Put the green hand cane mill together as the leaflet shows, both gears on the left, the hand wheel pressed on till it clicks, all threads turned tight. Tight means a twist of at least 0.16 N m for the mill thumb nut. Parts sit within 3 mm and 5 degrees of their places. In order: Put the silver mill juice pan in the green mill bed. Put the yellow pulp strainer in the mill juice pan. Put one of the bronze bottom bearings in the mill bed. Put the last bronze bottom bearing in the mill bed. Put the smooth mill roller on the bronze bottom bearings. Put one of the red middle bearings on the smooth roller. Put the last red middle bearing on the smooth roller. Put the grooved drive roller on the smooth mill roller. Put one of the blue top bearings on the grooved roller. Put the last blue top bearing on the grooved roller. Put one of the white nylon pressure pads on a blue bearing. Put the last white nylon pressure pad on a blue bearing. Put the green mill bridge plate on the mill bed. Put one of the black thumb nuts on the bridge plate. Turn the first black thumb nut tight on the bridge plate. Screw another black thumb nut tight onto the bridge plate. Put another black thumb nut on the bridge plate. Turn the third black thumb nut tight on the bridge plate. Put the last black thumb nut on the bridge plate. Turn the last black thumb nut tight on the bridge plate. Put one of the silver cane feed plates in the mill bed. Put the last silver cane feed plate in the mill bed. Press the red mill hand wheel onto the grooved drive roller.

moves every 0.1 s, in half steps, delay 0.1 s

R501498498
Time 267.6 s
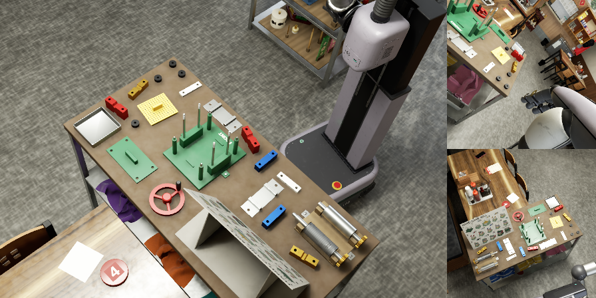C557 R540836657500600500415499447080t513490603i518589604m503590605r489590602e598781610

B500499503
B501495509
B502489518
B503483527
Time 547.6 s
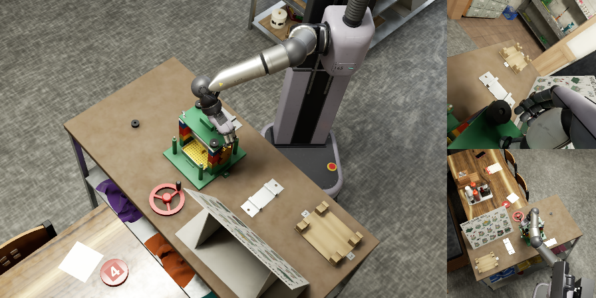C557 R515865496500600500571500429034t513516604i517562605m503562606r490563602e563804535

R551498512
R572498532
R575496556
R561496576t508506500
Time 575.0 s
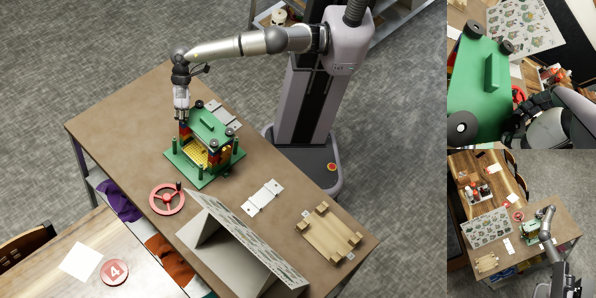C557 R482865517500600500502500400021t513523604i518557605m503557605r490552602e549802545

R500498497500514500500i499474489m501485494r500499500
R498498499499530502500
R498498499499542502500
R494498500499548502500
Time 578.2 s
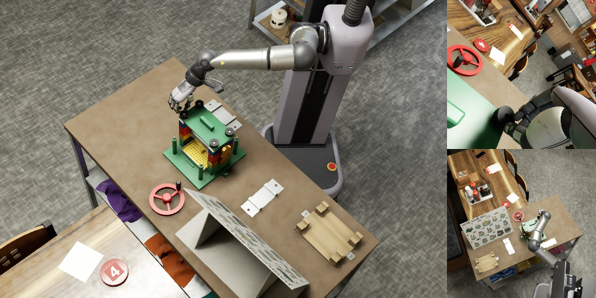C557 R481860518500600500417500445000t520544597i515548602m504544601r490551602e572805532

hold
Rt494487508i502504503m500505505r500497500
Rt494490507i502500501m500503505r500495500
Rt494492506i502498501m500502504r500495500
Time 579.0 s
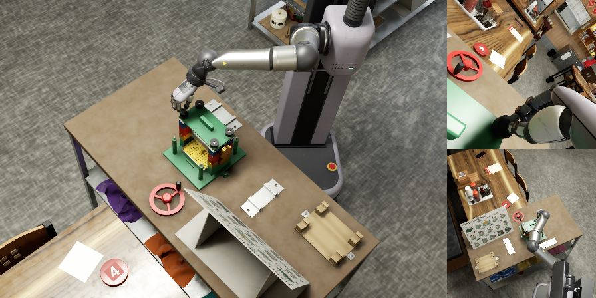C557 R481860517500600500417500445000t512536605i518546606m503543606r490542602e572805532

Rt500482499i500516500m500516500r500516500
Rt500480500i500519500m500518500r500519500
Ri500514500m500514500r500512500
Ri500506499r500508500
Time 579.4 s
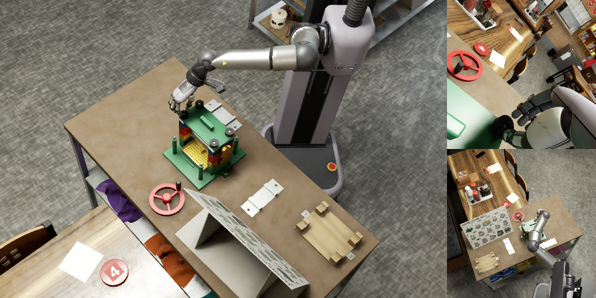C557 R481860517500600500417500445032t512517605i518563606m503561606r490561602e572805532

Rr500504500
hold
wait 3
R504500498
R507500495
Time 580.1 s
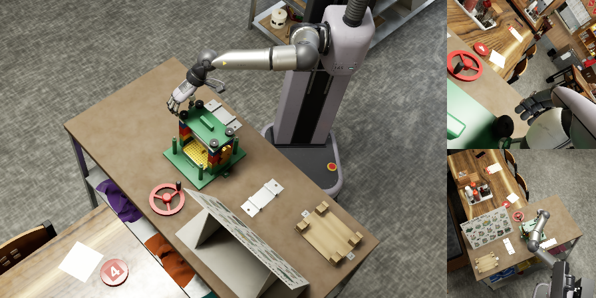C557 R481860517500600500417500445037t512514605i518564605m503565606r490565602e572805532

R508502494
hold
hold
hold
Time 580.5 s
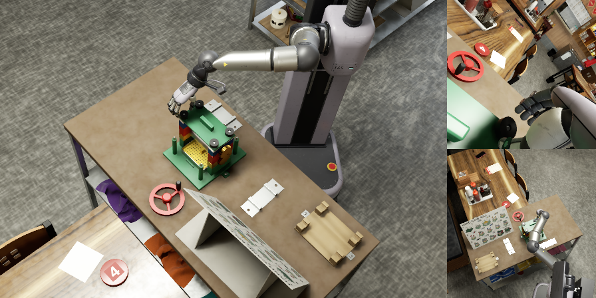C557 R482861516500600500417500445037t512514605i518564605m503565606r490565602e573805532

R502506501
R502514501
R502522501
R502522501500492500500
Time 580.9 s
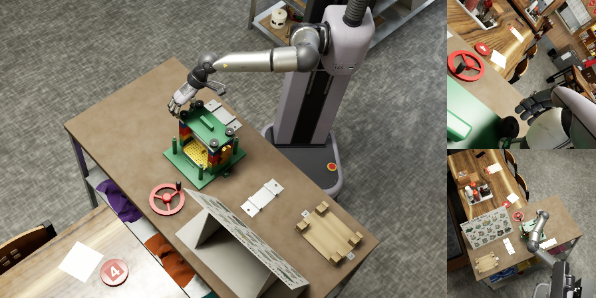C557 R481863516500600500417500445037t512514605i518564605m503565606r490565602e573806531

R503516500500454500500
R502508501500420500500
R500500503498426499500
R500498503
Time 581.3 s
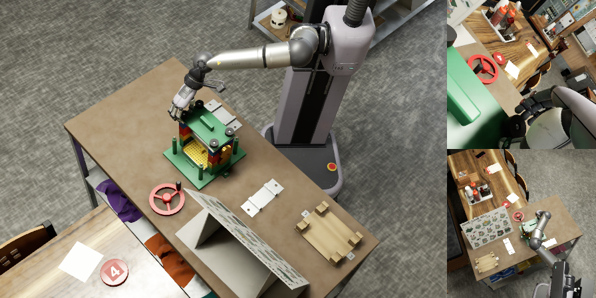C557 R481865516500600500440500420037t512514605i518564605m503565606r490565602e565802536

hold
hold
hold
Rt500506500i500496501m500495500r500496500
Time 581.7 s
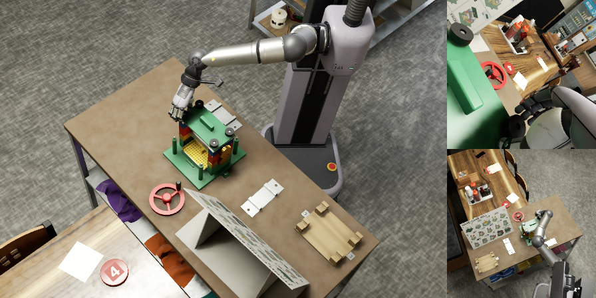C557 R482865516500600500446500416037t512514605i518564605m503565606r490565602e563801537

Rt500507500r500495500
Rt500507500i500495500m500494500r500495500
Rt500503500i500493500m500494500r500495500
Rt500501500i500493500m500494500r500495500
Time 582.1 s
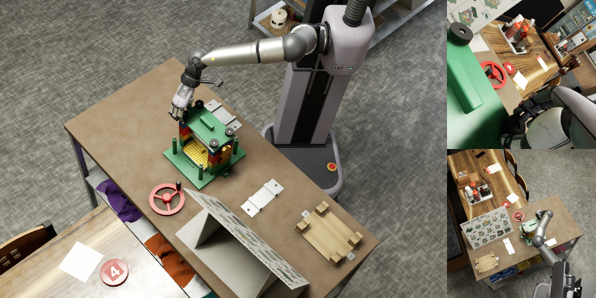C557 R482865516501600500445500416026t512519605i518559606m503558606r490559602e563801537

Ri500494500m500494500r500495500
Rt502519495i499491497m500496498r500494500
Rt504536485i499483493m500492496
R503498503500502500500t507547473i499476488m501488493
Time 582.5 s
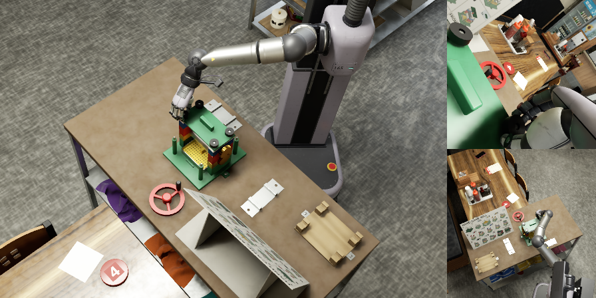C557 R482865516501600500445500416022t512521605i518556606m503556605r490552602e563801537

R500498503499516502500t507544475m501487494
R499498502499532502500t507543475i499473488m501485494r500498500
R497496503502542501500
R496496505502546501500
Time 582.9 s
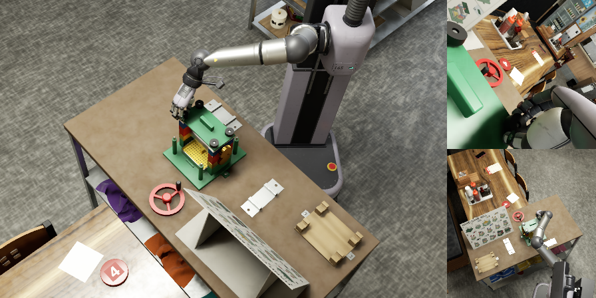C557 R482865516501600500432500427021t508523604i518556605m503557606r490550602e566802535

R494498508502548501500
R494496510499550502500
R492496512500550503500t514543475i499475489m501483493
R493496515502548501500
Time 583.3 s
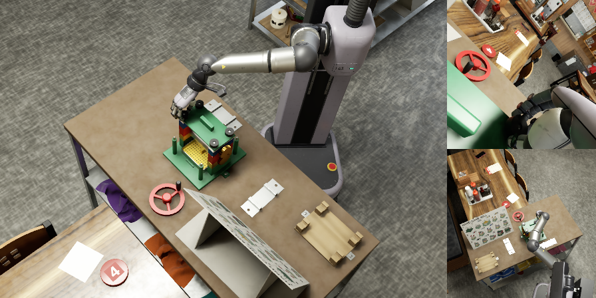C557 R482865516500600499416500446020t503523603i518554605m503558606r490550602e572806531

R494496513502536501500t519543474
hold
hold
hold
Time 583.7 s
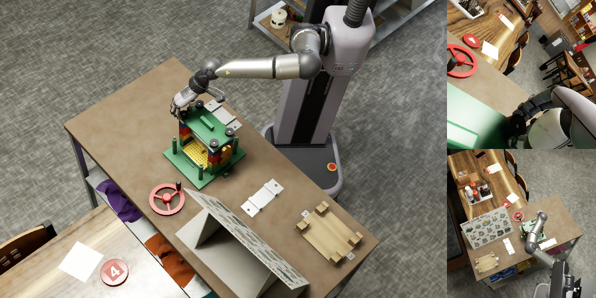C557 R481865516500600500409500458020t503524603i517556605m503556606r490550602e575809529

R498496512500504500500t520543474i500474488
Rt517536483i500479492m500488495
R498496509t506513497i499493498m500496498
R499496504t499499500i499500500m500501500r500501500
R502496501t498498500i498502500m500503500r500503500
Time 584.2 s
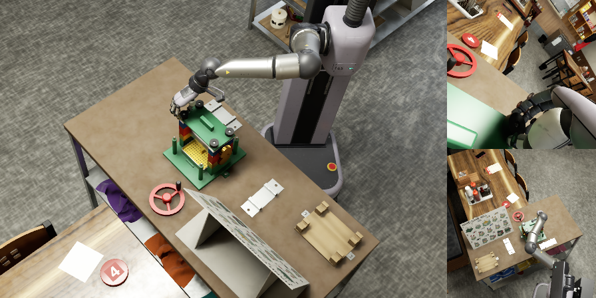C557 R481865517500600499409500459022t504522604i519557606m503557605r490550602e575809529

R502498501t499497499i499503500m500504500r500504500
R503498500t500497499i499504499m500505500r500505500
R504496498t504488500i499511499m500511500r500511500
R504492498t506482501i500518500m500517500r500521500
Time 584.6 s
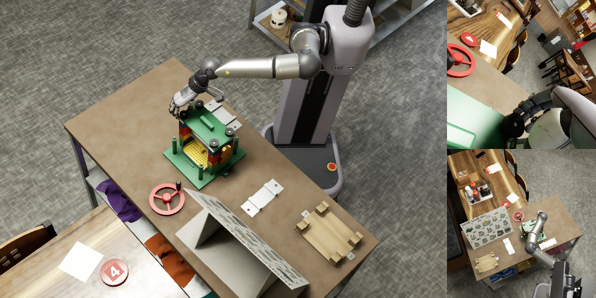C557 R481865517500600500409500460029t503519603i517561605m503561605r490555602e575810528

R503484500t507478501i500523500m500523500r500522501
R503466500t505478499i500519499m500521499r500524501
R504446501500498500500i500512499r500518499
R511436509500486500500t502493499
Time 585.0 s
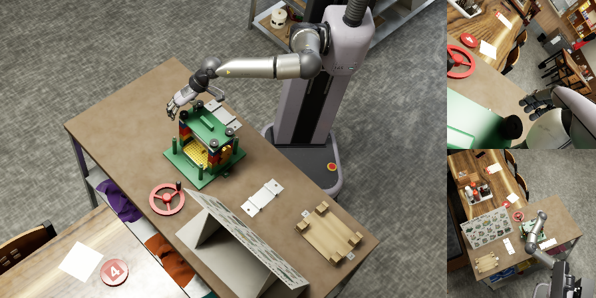C557 R481862516500600500409500460080t511494604i517586605m503586605r489582604e576809529

R519436518500472500500m500502500
R530448533502460501500
R539458544500456503500r500501500
R547472550499454502500
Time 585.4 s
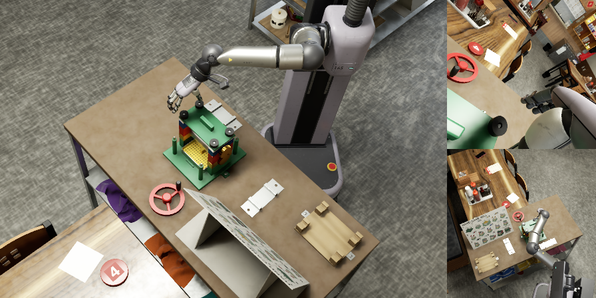C557 R486851521499600500419499442080t512490603i517587605m503590605r489590602e577800535

R551482554500454500500
R553494555500454500500
R553502555502454501500
R553510555502454501500e503458549
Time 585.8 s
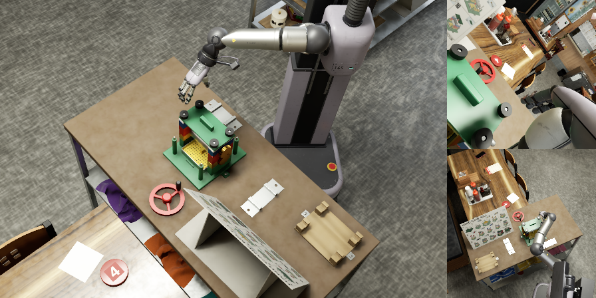C557 R493849529499600499436499423080t512490603i517587605m503590605r489590602e580791543

R553516555502454501500
R550524553500454500500
R548530551500454500500
R545538546500454500500
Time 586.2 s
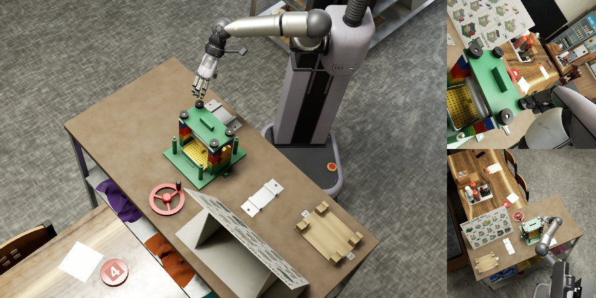C557 R503853540498600499463498407080t512490603i517587605m503590605r489590602e579785551

R542544543500454500500
R537552540500454500500
R534558534499454502500
R529562530499454502500e448508503
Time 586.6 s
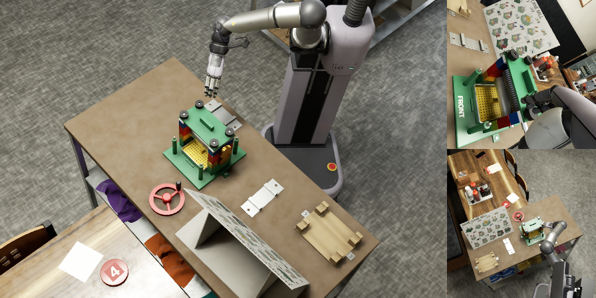C557 R509861546497600498487498401080t512490603i517587605m503590605r489590602e572782557

R528564526499454502500e444518492
R523566522500454500500e439520495
R519570518500454500500
R515572516500454500500
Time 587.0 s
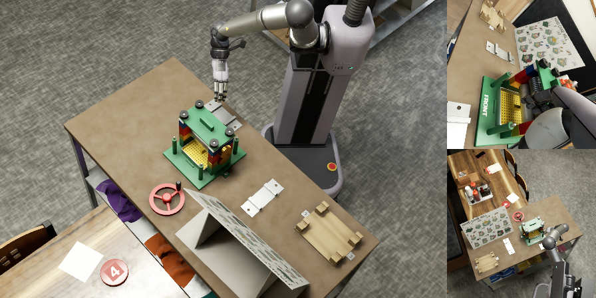C557 R513873551497600497515497401080t512490603i517587605m503590605r489590602e562785556

R512572513499456502500
R509572511499456502500
R509572508499454502500
R508572506499454502500
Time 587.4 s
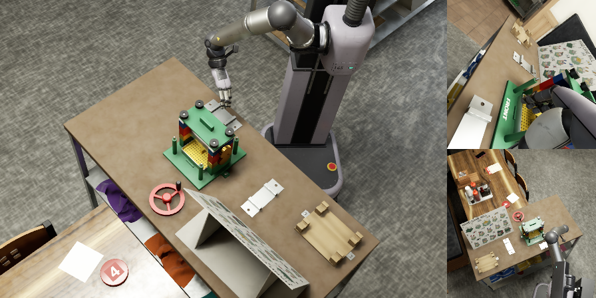C557 R515886553498600495542497409080t512490603i517587605m503590605r489590602e550791557

R506574505499456502500
R505574504499462502500e442546503
R503568503500468500500e449544504
R502546501500480500500
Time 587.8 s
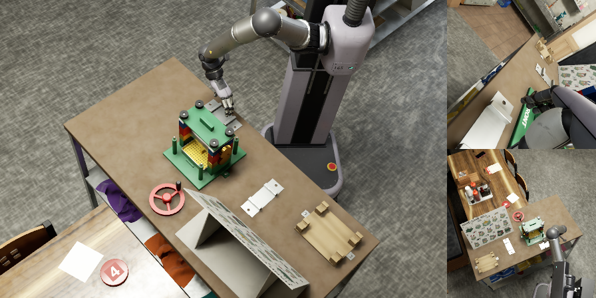C557 R516899554499600494564496423080t512490603i517587605m503590605r489590602e540799557

hold
hold
hold
Rt501495498i501508497m500507499r499507498
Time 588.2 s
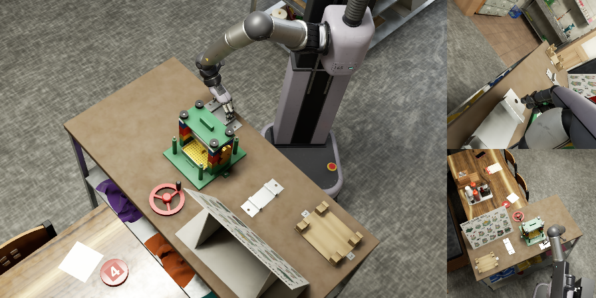C557 R516904554499600494569496427080t512490603i517587605m503590605r489590602e538801557

Rt501493497i501509496
hold
hold
hold
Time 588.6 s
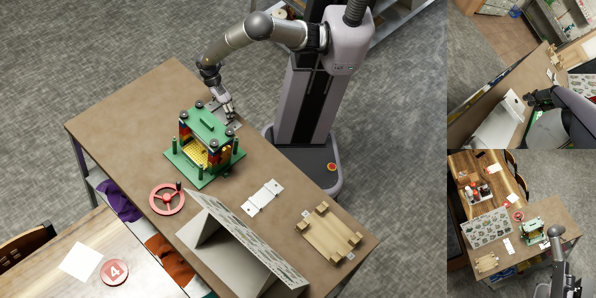C557 R516904554499600494569496427080t513484601i518593603m503596604r489597600e538801557

hold
hold
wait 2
R504514498
R507528495
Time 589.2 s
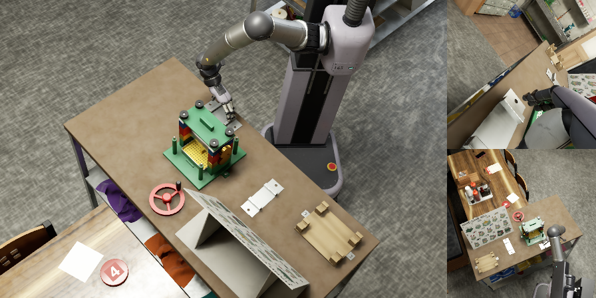C557 R516904554499600494569496427080t513483600i518593603m503597604r489597600e538801558

R505538497
R504536498
R503524500
R503512500499500502500
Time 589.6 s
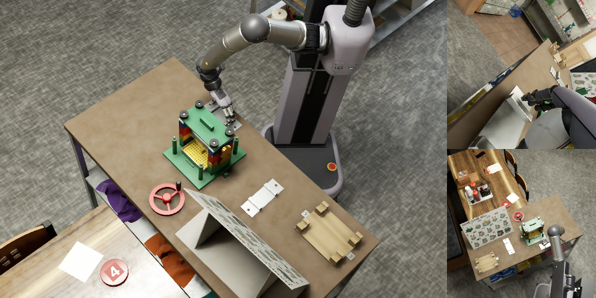C557 R516910553499600494569496427080t513483600i518593603m503597604r488597600e534805558

hold
Ri501506497
Ri501508496
Rt500501501i500499500m501492501
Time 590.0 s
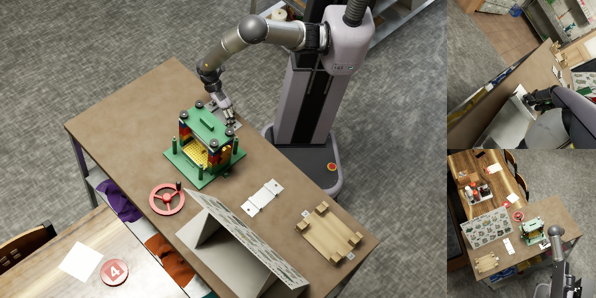C557 R516911553499600494569496427080t513483600i518595602m503597604r488597600e534805558

Rt499510504i500495502m500486502
Rt499519504i499492503m500487501
Rt500519503i500498501m500489500
Rt498520502i500501500m500486500
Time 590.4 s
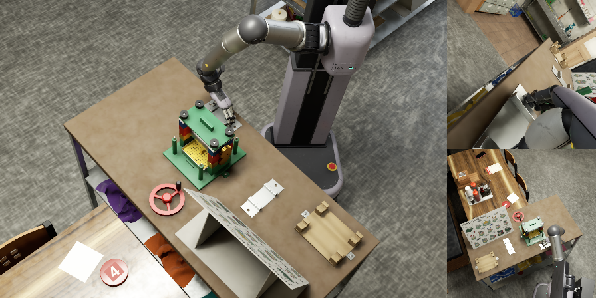C557 R516911553499600494569496427080t513488602i518592603m503589605r488597600e534805558

Rt497521500m501484500
Rt496522500i500499500
Rt495522502
Rt495521502
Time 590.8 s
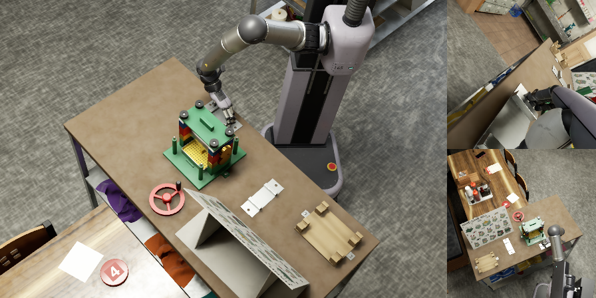C557 R516911553499600493569496427080t511493602i518595602m503591604r488597600e534805558

Rt496522502
hold
hold
R502472501
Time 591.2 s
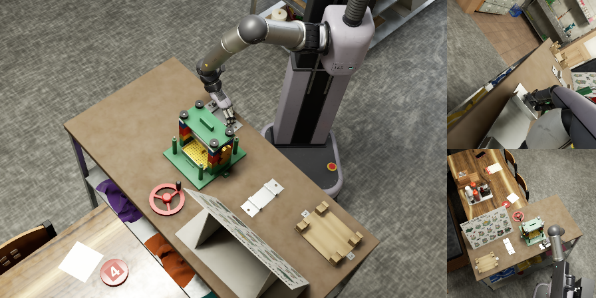C557 R516911553499600493569496427080t508492602i518594602m503591604r488597600e534805558

R501446498
R502416491e549450495
R504400480e560446494
R504394464e569446490
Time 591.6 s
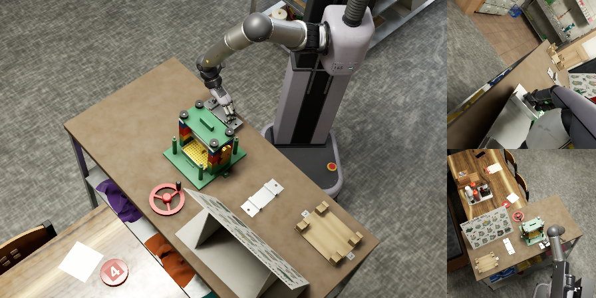C557 R516901552498600494569496427080t508492603i518594602m504591604r488597600e542797557

R506398447e570456486
R506410429e565466485
R506422416e557476483
R505436405e547488479
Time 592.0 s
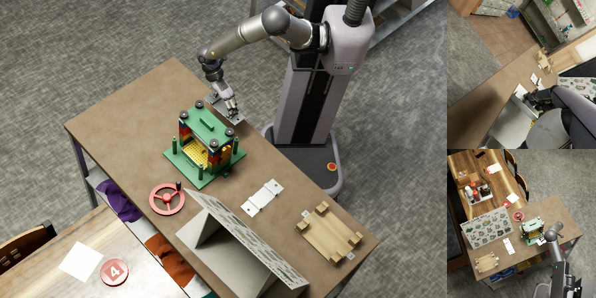C557 R517884542498600494569497427080t508493603i518594602m504592604r488597600e554791554

R500452401e531500476
R496484415e508514475
R489514438500500500500e487524478
R492520467
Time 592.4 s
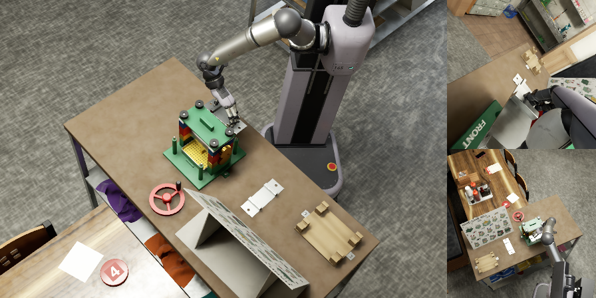C557 R516878526499600494569497427080t508493603i518594602m504592604r488597600e557792550

R496512486
hold
hold
R502498501
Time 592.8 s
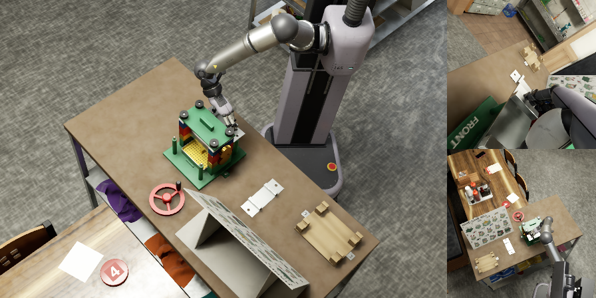C557 R515880523499600494569497427080t508493603i518594602m503592604r488597600e556793549

hold
hold
hold
hold
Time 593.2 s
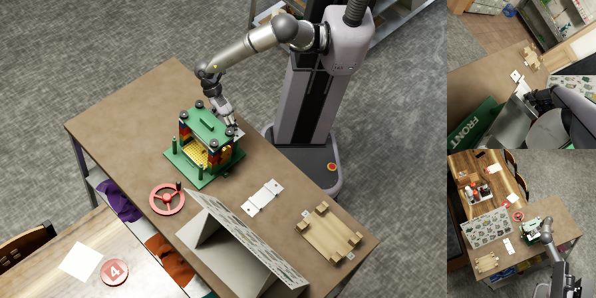C557 R515880523499600494569497427080t508493603i518594602m503592604r488597600e556793549

R500498500
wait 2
R502498501
hold
R503498503501502498500
R503500505505506494500
R505500507506506492500
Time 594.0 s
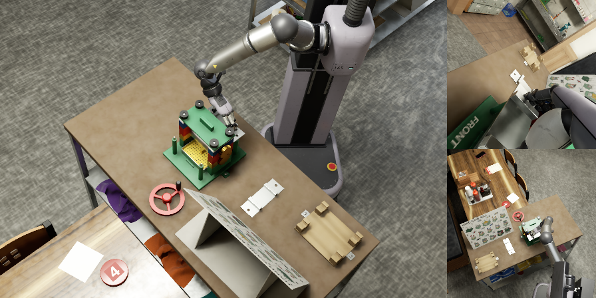C557 R515881524501600496567496426080t508493603i518595602m503592604r488597600e556793549

hold
hold
hold
hold
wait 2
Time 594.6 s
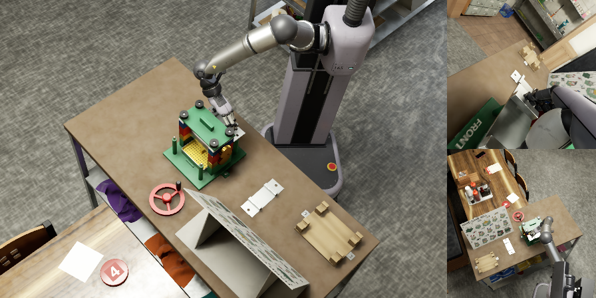C557 R516881524502600497566496425080t508493603i518595602m503593604r488597600e555794548

hold
R504498501
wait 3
R501498498501504498500
R500502500503508497500
R500504500
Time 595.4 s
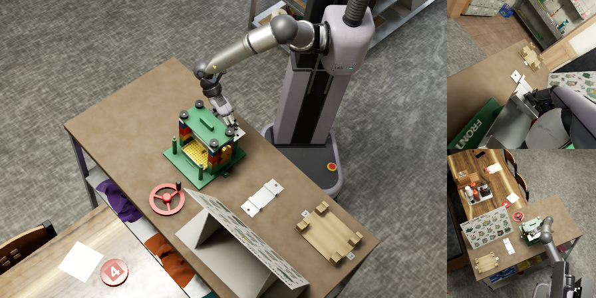C557 R516881524503600497565496424080t508493603i518595602m503593604r488597600e555794548

R500508500
R503510500
R503514500
hold
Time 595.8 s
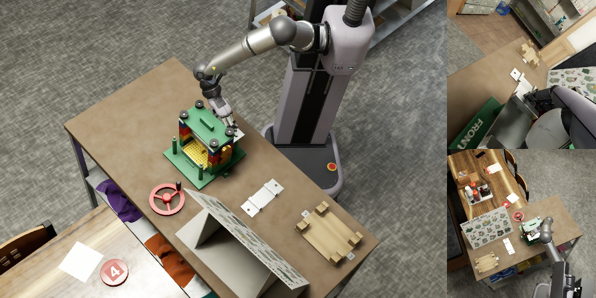C557 R516883524504600498563496423080t508493603i518595602m503593604r488597600e555795548

R502504501
R502500501
hold
hold
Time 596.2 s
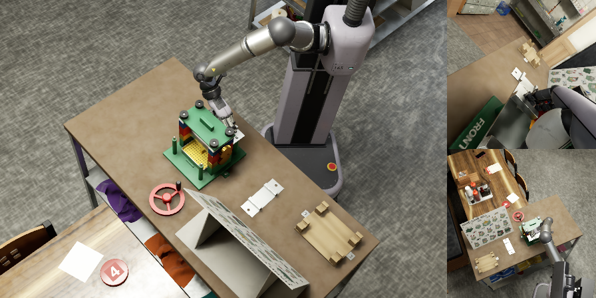C557 R516884524504600498564496423080t508493603i518595602m504593604r488597600e554795547

R502506501500500503500
R503514503500498506500
R504514501500498506500
hold
hold
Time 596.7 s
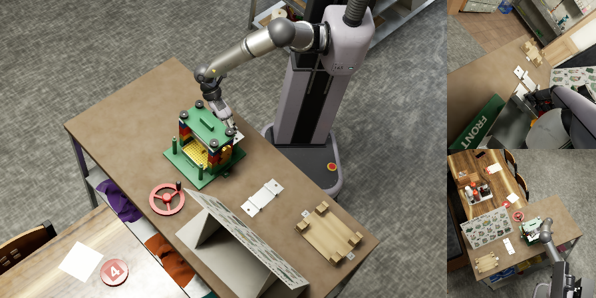C557 R516886524501600498564498423080t508493603i518595602m504593604r488597600e554796547

hold
Rt504503501i501502499m500503500
Rt509484495i501503498m500509498
Rt512478491i501505497m500511497
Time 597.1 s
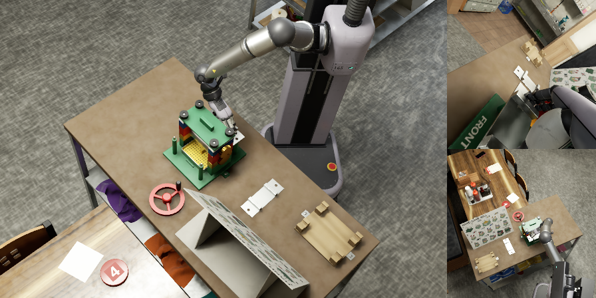C557 R516886524501600498564498424080t513486602i519597601m503598603r488597600e554796547

Rt512480490i501506496m500508498
Rt499492495i501508495m500499500
Rt493503502i500504498m500494502
Rt492507505i500499501
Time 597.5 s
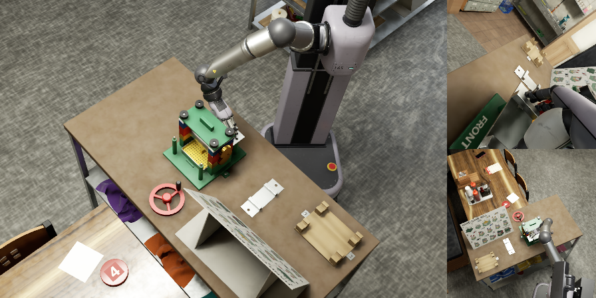C557 R516886524501600498564498424080t516474596i519601599m503600602r488597600e554796547

Rt496507504i499496502m500497502
Rt499502501
Rm500499501
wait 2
R512474510500508500500
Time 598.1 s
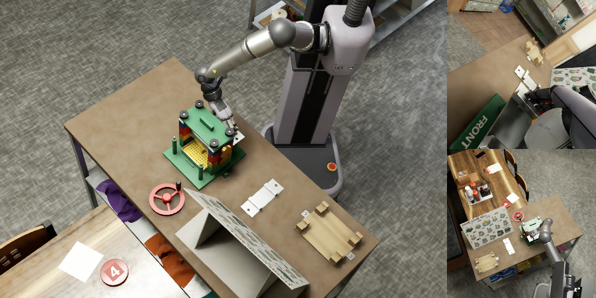C557 R516886524501600498564498424080t513482600i518597601m503597604r488597600e554796547

R524452518500516500500
R542446522499528502500
R553458521499538502500
R560472519499544502500
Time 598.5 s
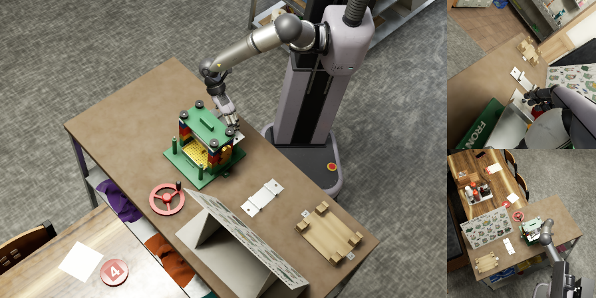C557 R520879527500600498555498417080t513482600i518597601m503597604r488597600e564789549

R561480518500546500500e580464521
R560482516500542500500
R552484516500538500500
R535488511500524500500
